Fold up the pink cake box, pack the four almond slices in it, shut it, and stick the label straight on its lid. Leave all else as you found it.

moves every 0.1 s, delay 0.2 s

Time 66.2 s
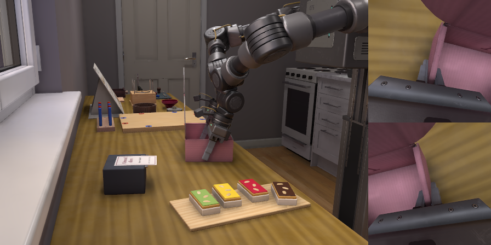C514 R518599583461592501503500600009e536502635 L516599526463593501501500600010e550501473

R507475497500499484500 L510470498500501488500
R512456497500499479500 L515454498500500483500
R517447501500499479500e493453505 L518446497500500481500
R514446509500500484500e495449510 L514449486499500486500
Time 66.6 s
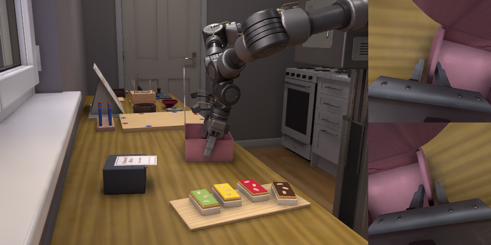C514 R519593583473596500502500600028e535498636 L518593525475597501502499600028e549497473

R510451520501500490540e498453519 L509458471499500493540
R505466535501500494540e504470535 L505476455500499498540e513478460
R503481548500500495538e509483549 L504489445500498499540
R501490556500500495500 L503496439500496498540
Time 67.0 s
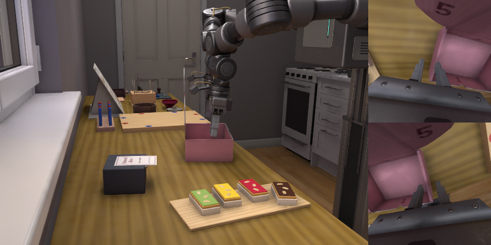C514 R524574587491600500502500600039e534481640 L523576519489599500502500600029e548484468

R502496559500500495500 L505502441500494497540
R501496558500500495500 L510505442501492497538
R501495555500500496500 L517509443501491497500
R501496536 L524513444501491497500
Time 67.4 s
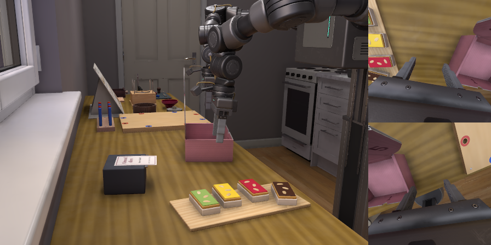C514 R525570607497600500502500600070e538476658 L524574497492600500496500600074e556480451

R501498516 L526515447500492497500
L528516447500492497500e532505466
L527516448500492497500e534503467
L527515448500491497500e533502470
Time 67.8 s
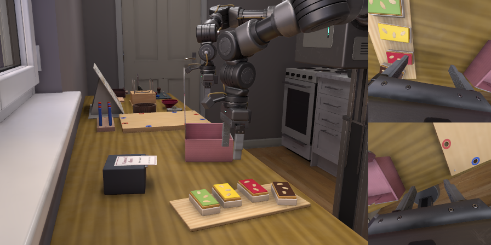C514 R526569619499600500501500600070e544475672 L532579476495600500485499599103e567482435

L526515452500492497500
L518509468500495498500
L509504484
hold
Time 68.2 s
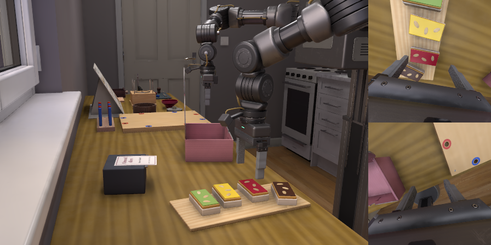C514 R526569619499600500502500600070e544475671 L541585457499600500475500597103e579484423

hold
hold
hold
hold
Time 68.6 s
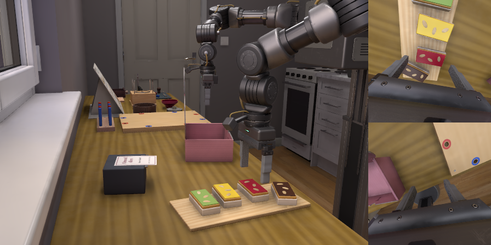C514 R526569619500600500502500600070e544475671 L542585455500600500474500597103e581484421

hold
hold
R501500501
hold
hold
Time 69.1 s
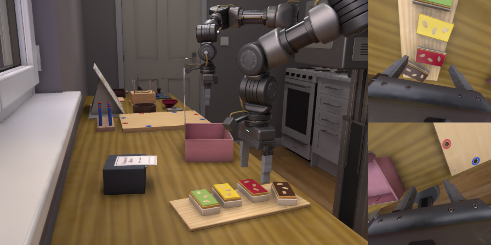C514 R526569619499600500502500600070e544475671 L542585455500600500474500597103e581484421

hold
L500511500
L500521501500499500500
L501530501
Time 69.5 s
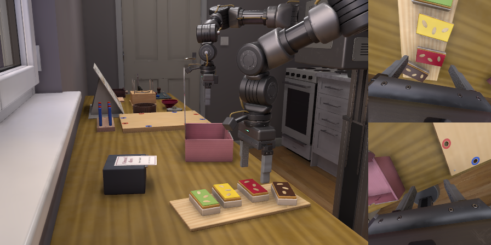C514 R526569619499600500502500600070e544475672 L542585455500600500474500597103e581484421

L500529501500500500492
L500525500500500500500
L500519500
L501510500
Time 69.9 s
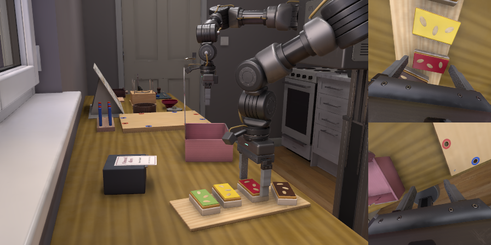C514 R526569619499600500502500600070e544475672 L542595456500600500474500596099e580490423

hold
L500500500
L500500500500500500481
hold
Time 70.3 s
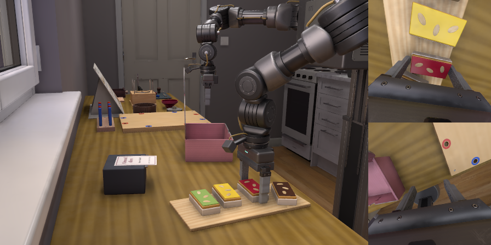C514 R526569619499600500502500600070e544475672 L542599456500600500473500596095e579493424

hold
hold
L500500500
hold
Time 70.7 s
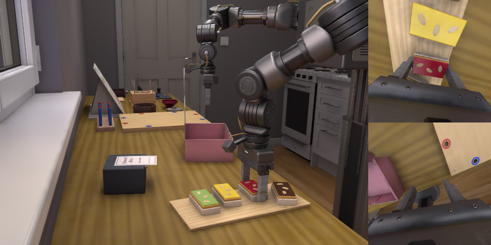C514 R526569619499600500502500600070e544475672 L542599456500600500473500596077e579493424

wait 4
L499500499
hold
hold
hold
L500475501
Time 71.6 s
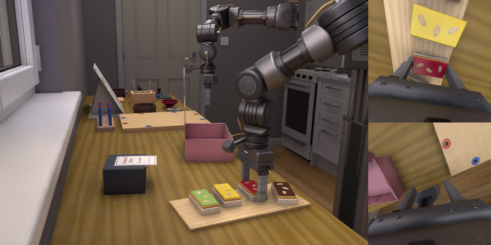C514 R526569619499600500502500600070e544475672 L542599455500600500473500596077e579493424

L498451504500499500500
L492435513500494501500e499462496
L487441525500487500500
L478457540500482499500
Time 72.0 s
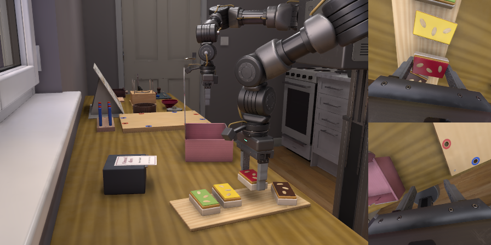C514 R526569619500600500502500600070e544475672 L541588456500600500473500596076e580488422

L471474551500480499500
L467488558500480499500
L468496561500480500500
L473500564500480500500e458501552
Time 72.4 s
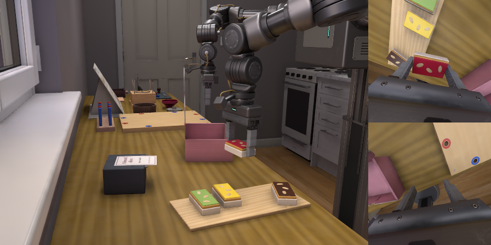C514 R526569619500600500502500600070e544475672 L533574471500600500452500588076e572480428

Re500501500 L478501566500480500500e461496555
L484501567500481500500e465497556
L489501567500481500500
L493502568500480500500e475505556
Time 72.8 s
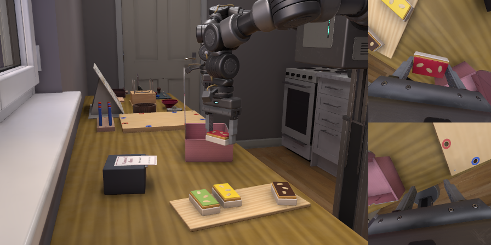C514 R526569619499600500502500600070e544475671 L524574495500600500431500572076e557480448

L496502568500480500500e478502558
L498502569500480501500e482501559
L499504569500480501500e484501563
L498502570500480500500e489499565
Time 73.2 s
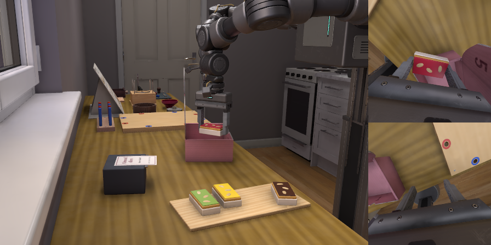C514 R526569619500600500502500600070e544475671 L522574521501600500415501553076e548481469

L498502568500480500500e493502565
L498502569500480500500e498508566
L498502569501480501500e501511566
L498503568500480500500e508511569
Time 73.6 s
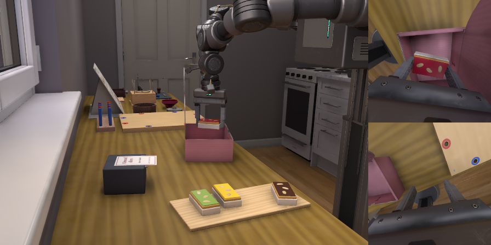C514 R526569619500600500502500600070e544475672 L522575543500600500405501533076e544481493

L499503565500481500500e513509567
L499501544500487500500e511507546
L500501520e506505520
Le501501502
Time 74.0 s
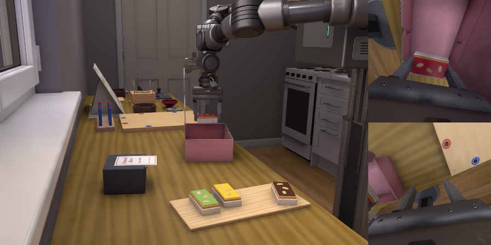C514 R526569619499600500502500600070e544475672 L522576571501600500400501504076e547485519

hold
hold
hold
L500518501
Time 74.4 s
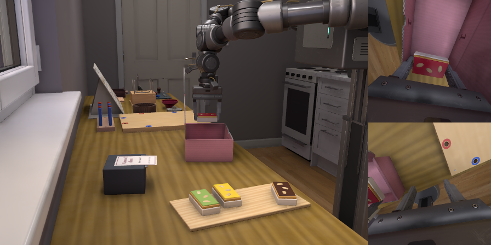C514 R526569619499600500502500600070e544475672 L522577574500600500400500502076e548486524

L501536500
L501551498
L500549498
L500542499
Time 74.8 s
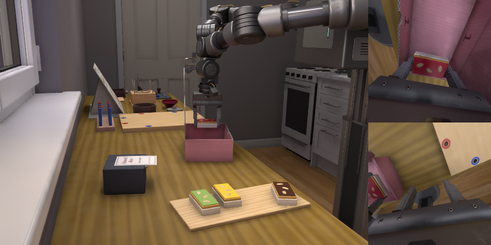C514 R526569619499600500502500600070e544475672 L522585574500600500400500502076e549490525

L501531500
L501518500
L500509500500500501521
L500504500
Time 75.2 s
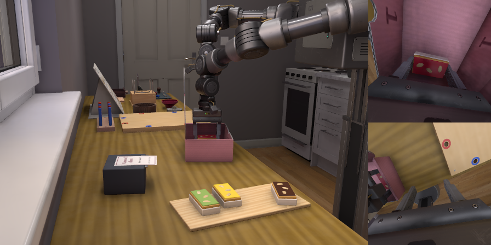C514 R526569619499600500502500600070e544475672 L522600573501600500400501502076e553501529

hold
hold
hold
hold
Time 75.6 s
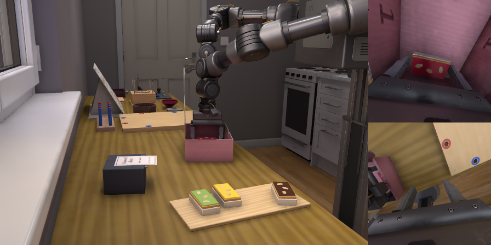C514 R526569619499600500502500600070e544475672 L522601573500600500400500502097e554503530

L500495500
L501475499
L502452499
L502435497500501500500e484453478
L503435493500504500500e487450476
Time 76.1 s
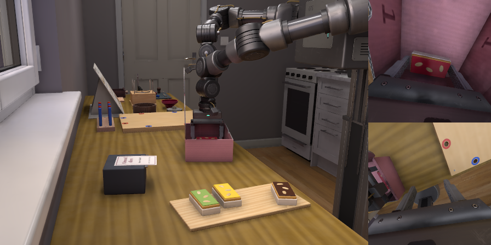C514 R526569619500600500502500600070e544475672 L522599574500600500400500502097e553501529

L502450474500510500500e486454465
L503470453500515499500e488464448
L502488437500519499500
L502496431500520499500
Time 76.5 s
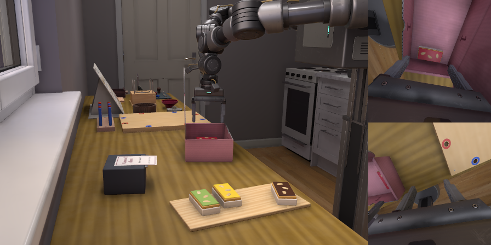C514 R526569619500600500502500600070e544475672 L523576571499600500400499507097e547484519

L502499430500520499500
L501500431500520499505
L501500432500520500500e507487441
L502500433500519500500e510487443
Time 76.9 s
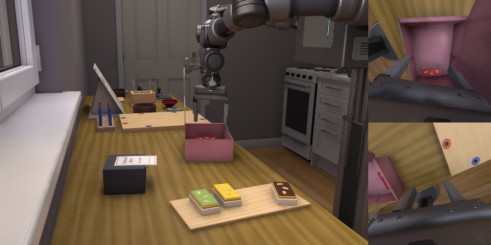C514 R526569619500600500502500600070e544475672 L523573550499600500404500528097e544477496

L502500431500519500500
L502500432500519499500
L502501431500520500500
L501500432500520500500
